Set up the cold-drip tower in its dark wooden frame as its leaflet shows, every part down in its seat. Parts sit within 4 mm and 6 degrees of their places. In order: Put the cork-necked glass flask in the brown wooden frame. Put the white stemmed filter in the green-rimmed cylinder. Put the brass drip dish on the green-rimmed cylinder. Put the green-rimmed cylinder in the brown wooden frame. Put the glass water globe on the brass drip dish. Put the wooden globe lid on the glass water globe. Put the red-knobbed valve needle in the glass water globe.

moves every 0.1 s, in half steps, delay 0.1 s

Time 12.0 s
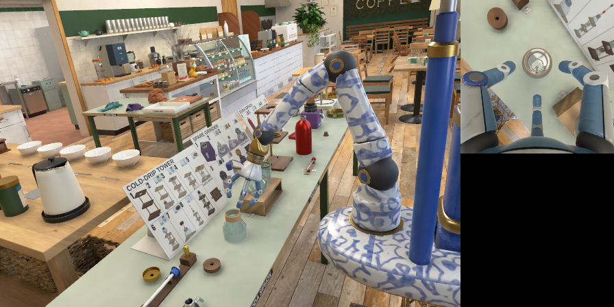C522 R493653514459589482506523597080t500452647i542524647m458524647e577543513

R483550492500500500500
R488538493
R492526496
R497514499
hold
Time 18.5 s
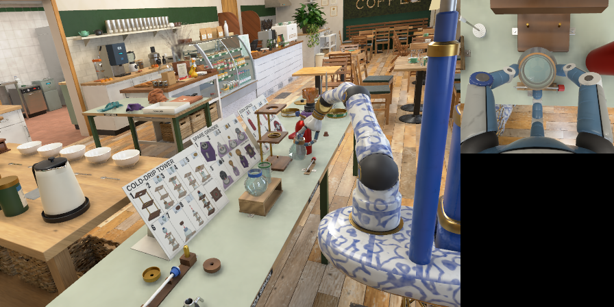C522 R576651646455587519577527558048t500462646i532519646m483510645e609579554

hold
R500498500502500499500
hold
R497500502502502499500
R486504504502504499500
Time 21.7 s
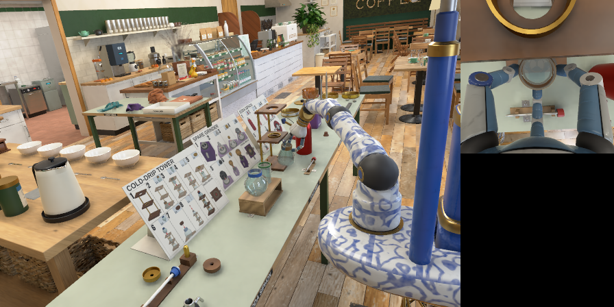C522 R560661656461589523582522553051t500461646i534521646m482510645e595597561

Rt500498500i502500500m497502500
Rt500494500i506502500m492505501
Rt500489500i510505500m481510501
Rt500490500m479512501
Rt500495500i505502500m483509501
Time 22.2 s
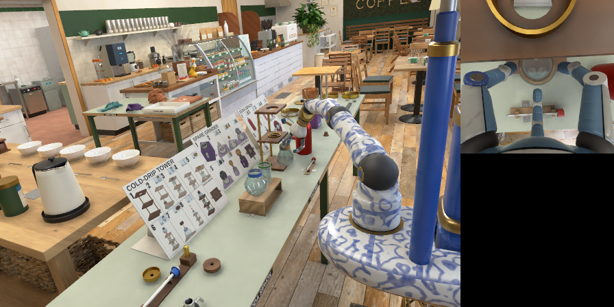C522 R560661656460589523582523553071t500452646i541524647m470518646e595597561

Rt500500501i501500500
Rt500501500
R502500499499500503500i499500500m498501500
R503502498503498508500
R505504497507498514500
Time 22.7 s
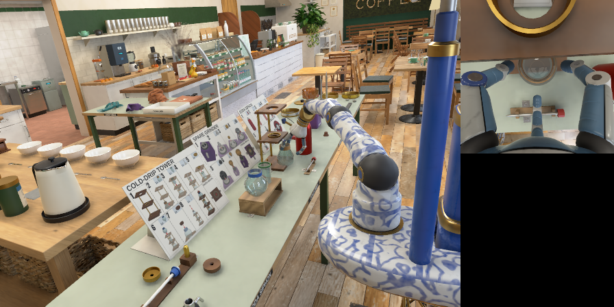C522 R561661656459588523581524553084t500450646i544525647m457525646e595597561

R509504496513498523500
R511506495515496529500
R514508496517496532500
R512510497518496534500
R514512496519496535500
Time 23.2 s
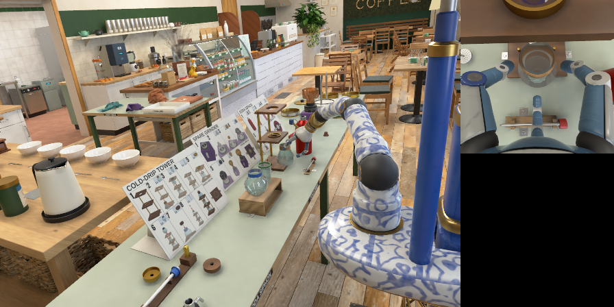C522 R562662655440574531573534559085t500450646i544525646m457525646e608590559

R513514494519496535500
R513516494518498534500
R512516497514498532500
R507512500511500524500
R497508502508500516500
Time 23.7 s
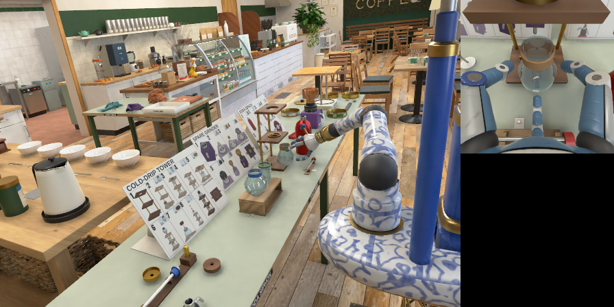C522 R564666654421547539560544567085t500450646i544525646m457525646e628601557

R483504507504500509500
R471502515
R463500517
R463500517
R463500517
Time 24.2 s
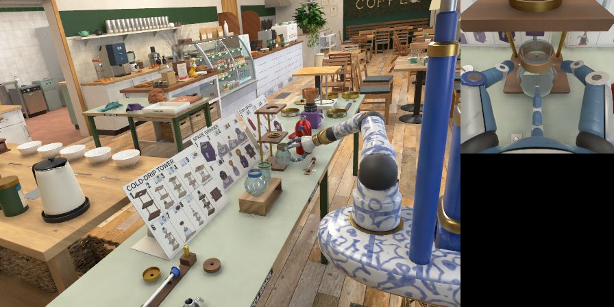C522 R558666657419543540558546568085t500450646i544525646m457525646e625605559

R465500516
R467500515
R473498513
R482498510
hold
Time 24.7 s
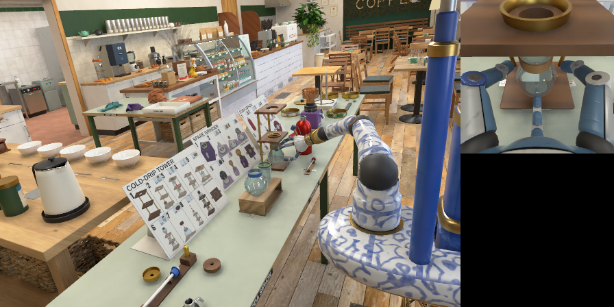C522 R550666661419543540558545568085t500450646i544525646m456525646e616609562

hold
R503500498
R519498489
R540494480
R564484469
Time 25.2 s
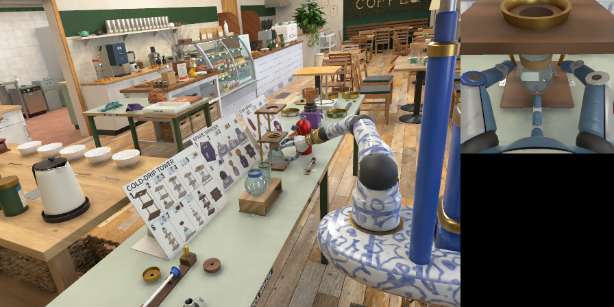C522 R554666660419543541558545568085t500450646i544525646m456525646e620607561

R577474460t500503500i498498500m503499500
R579464459499498498500t500509500i493495500m507496500
R568458461497498495500t500512500i490494500m510494500
R542456469493498486500t500512500i490494500m510494500
R520452472488498479500t500512500i490494500m510494500
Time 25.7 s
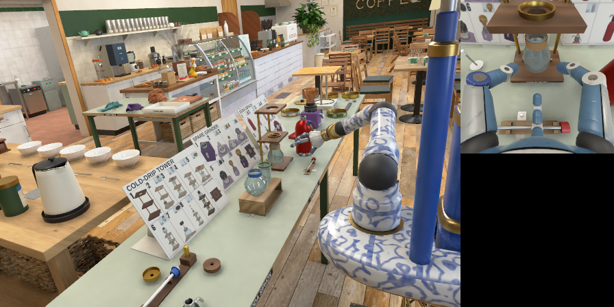C522 R570658651420545540559545567068t500459646i537521647m464521646e633596554

R495450467485498471500t500512500i490494500m510494500
R481450457483500468500t500512500i489494500m510494500
R464454447482500466500t500512500i489494500m510494500
R450460440481500465500t500505500i491495500m509495500
R435466435483500463500t500504500i495497500m504498500
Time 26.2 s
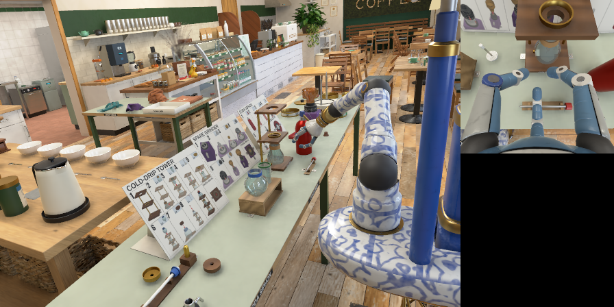C522 R567647640435569532570537562033t500478647i522512647m478513647e623572547

R424472433483498463500t500501500i499499500e404436465
R415482434480498463500t500505499i495497498m505497498e401454470
R410490438480500463500t500501500i499499500m502499500e395470477
R402496443483500463500t500502499i496498498m504498498e392488483
R400502452483500463500t500499501i501501501m500500501e395510494
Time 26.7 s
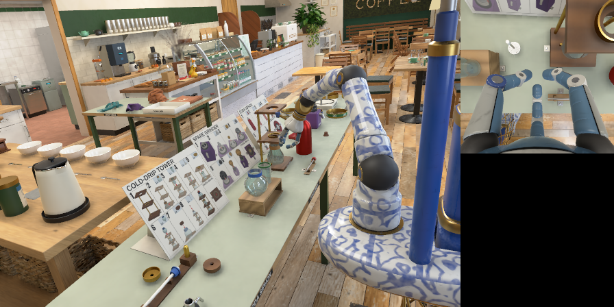C522 R548642623460590519579522557022t500481646i517509646m483510646e599557539

R398510463483500463500
R397518473481500465500
R406522486482500466500
R418526497486500468500
R437522504490500478500
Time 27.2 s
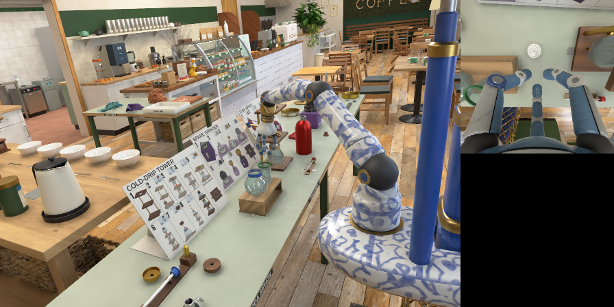C522 R522647616493600503583504555024t500480647i517510647m483510647e567574544

R457516505493500486500
R481510503497500492500
hold
R500500500
hold
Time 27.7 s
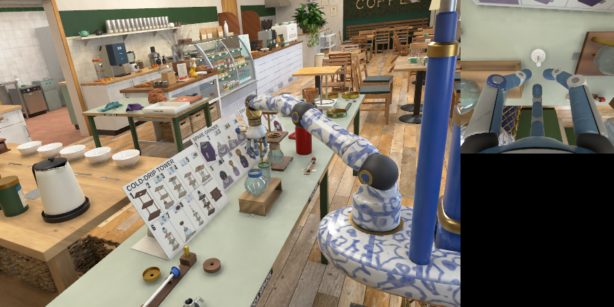C522 R517649616500600500584500555024t500480647i517510647m483510647e560586547

R500502500
R501522502499500498500
R504546502
R505566504
R507572503501498497500
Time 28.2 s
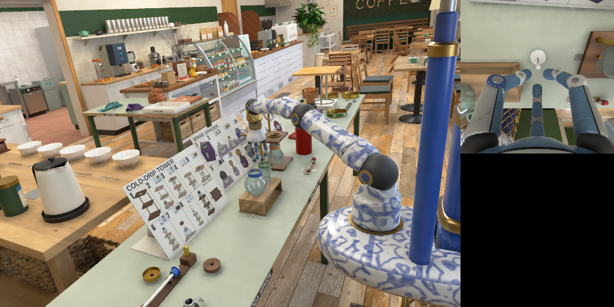C522 R517657617501600500584500555024t500480647i517510647m483510647e560588548

R504562502
R501544502
R503522501
R501508502
hold
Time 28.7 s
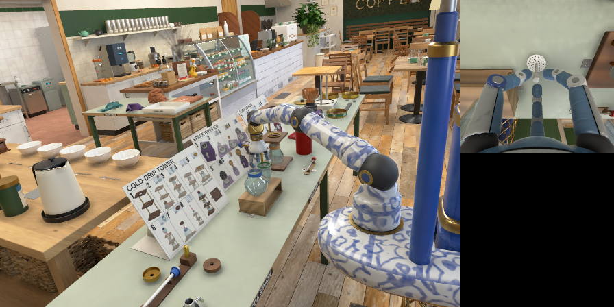C522 R518668617502600500583498556024t500480647i517510647m483510647e559592549

Rt500504500i497498500m503498500
Rt500506500i495497500m505497500
Rt500506500
Rt500506500i495497500m505497500
Rt500506500i495497500m505497500
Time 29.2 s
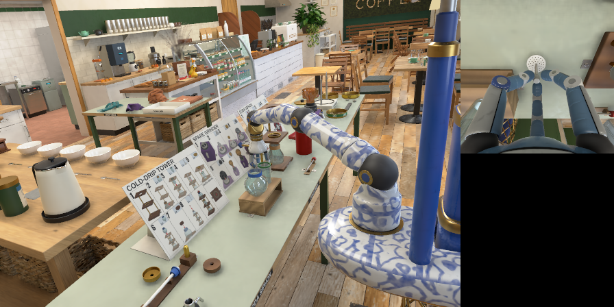C522 R518668617502600500583498556013t500486647i513507647m487507647e559592549

Rt500506500i495497500m505497500
Rt500502499i498499499m502499499
Rt500505497i494497496m506496496
Rt500508494i490494493m510494493
Rt500510494i488493492m513493492
Ri489493494m512493493
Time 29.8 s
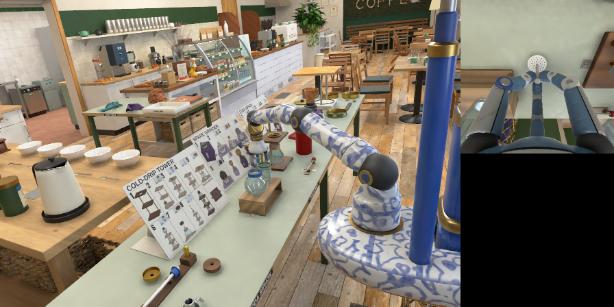C522 R518668617502600500583498556007t500489647i510506646m490506647e559592549

Rt500509496i489494494
hold
hold
R502476499
R503452498500498500500
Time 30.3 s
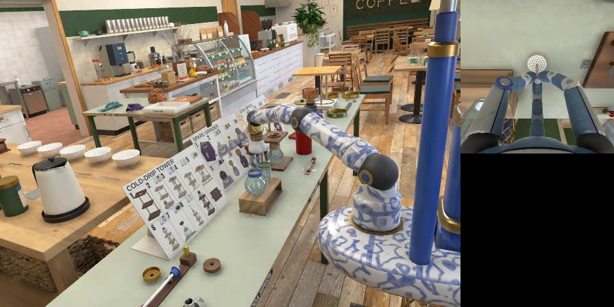C522 R518668617502600500583498556007t500489647i510506646m490506647e559592549

R512426492500488500500
R523410487500478500500
R533400478500470500500
R536400468498464501500
R539402457498462501500
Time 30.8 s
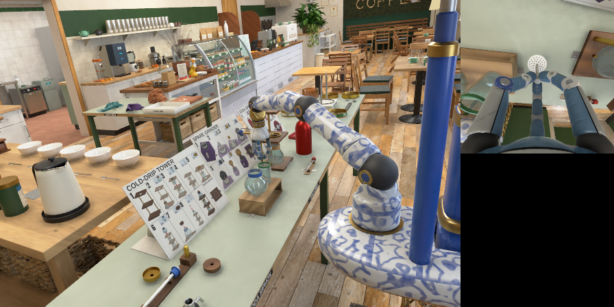C522 R522649615501600501575498567007t500489647i510506646m490506647e563578545

R536406447498462501500
R533414434500462500500e546416447
R526424424499460498500
R517442418497462499500
R506460419497468499500
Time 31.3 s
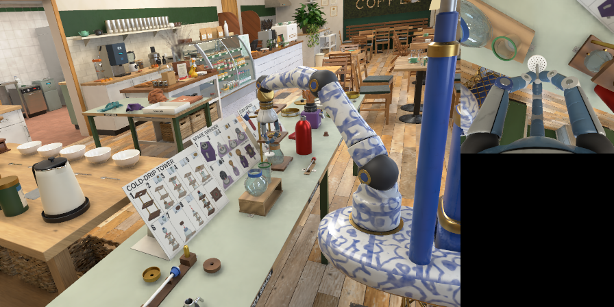C522 R531626600500600501547499588007t500489647i510506646m490506647e575555531

R498478432497476499500
R495488450497482499500
R497496473
hold
hold
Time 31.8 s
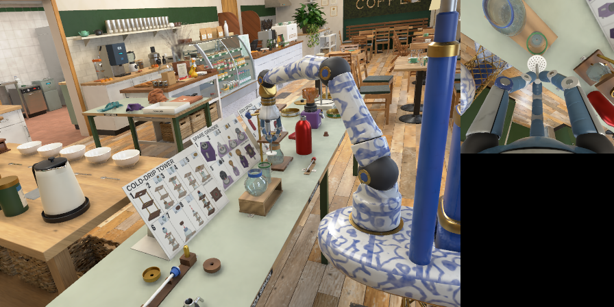C522 R531620585500600500529500596007t500489647i510506646m490506647e579546520

hold
R483512497
R464528493502500499500
R456540491
R461544492501498497500
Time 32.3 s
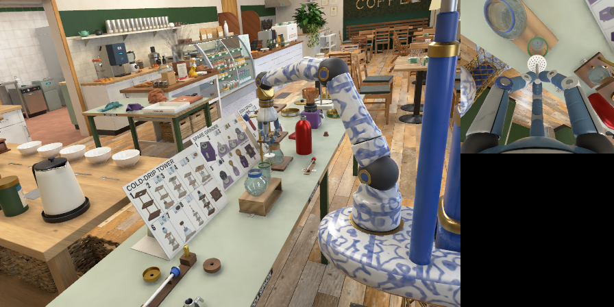C522 R528622584500600500529500596007t500489647i510506646m490506647e577547521

R476538497
R489536498
R500536500
R502542499
R500548500
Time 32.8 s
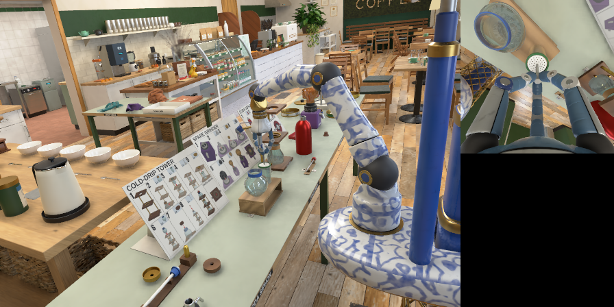C522 R522634583502600500528499596007t500489647i510506646m490506647e573551524

R500552500
R501548502
R500540500
R500524500
hold
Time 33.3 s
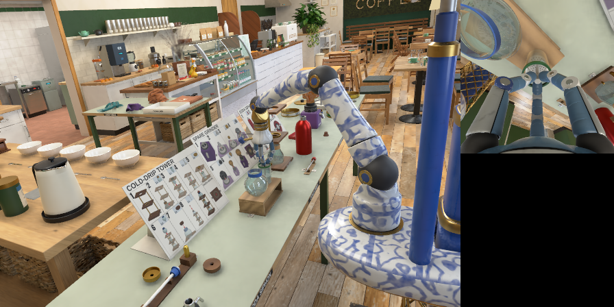C522 R522645583502600500528499596007t500489647i510506646m490506647e572553526

hold
hold
Rt500505498i494497497m506496497
Rt500499500i499500500m501500500
Ri501500500m499501500
Rt500499500i501501500m499501500
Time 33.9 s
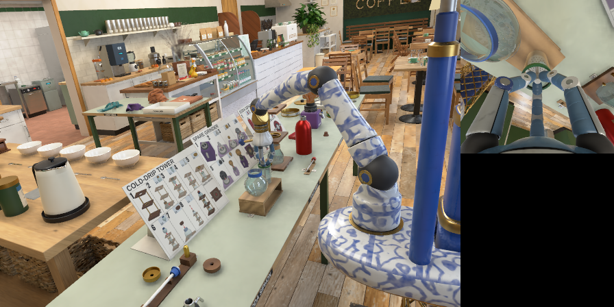C522 R522646583501600500528499596009t500488647i511506647m489506647e571553526

Rt500498499i502501499m498501499
hold
Ri502501500m498501500
Rm498501500
Ri502502501m497502501
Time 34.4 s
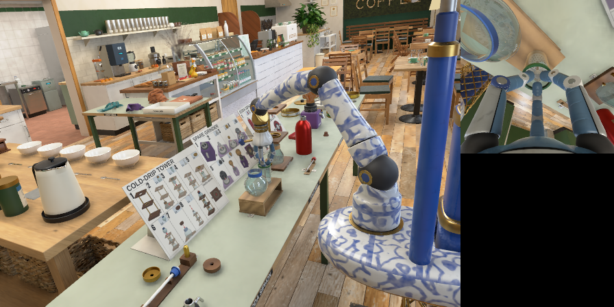C522 R522646583501600500528499596012t500486646i512507646m488507646e571553526

Ri503502501
hold
Rm497501501
hold
R500490500i503501501
R500468500m497501501
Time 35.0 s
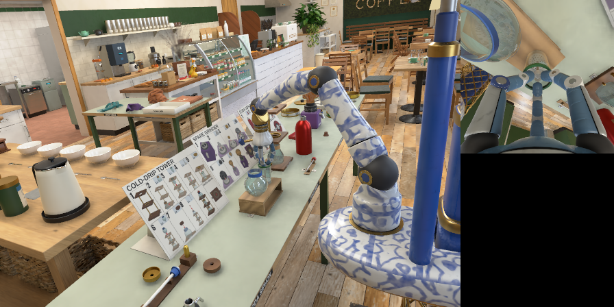C522 R522646583501600500528499596014t500486646i513508646m487508646e571553526

R498452497t500493500i507503500m493504501
R494446492501500502500t500487500i509505500m490506500
R481456482502500503500t500483501i513508500m487507500
R462470465503498505500t500482500i515509500m486508499e504484481
R445482448506496508500t500482500i516510500m485509500
